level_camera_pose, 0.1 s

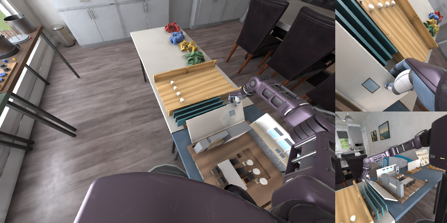R 390 541 382, 23 92 -31, -35 37 86, 5, tips 12 30 104, 19 47 105, 5 47 105, -8 34 51, -18 34 46. Base. Head 10 58. Camera 628, 0 85 53, 100 0 0
R597635345523592469465537586005t500500500i500500500m500500500r500500500l500500500 B500500500 E500500

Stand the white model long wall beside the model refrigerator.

R598633343520594474464532588000t503522490i498489496m500488494r499501499l500500499 E499500
